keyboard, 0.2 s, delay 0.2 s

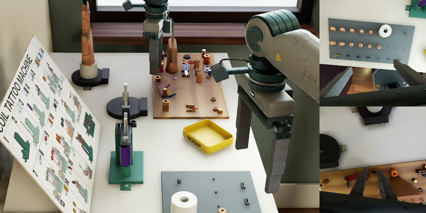R -3 712 1457, 0 100 0, 24 0 97, 32. L 188 589 805, 0 100 0, -26 0 97, 128. Base. Camera 767, 1 50 86, 100 -1 0

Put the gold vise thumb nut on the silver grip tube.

-
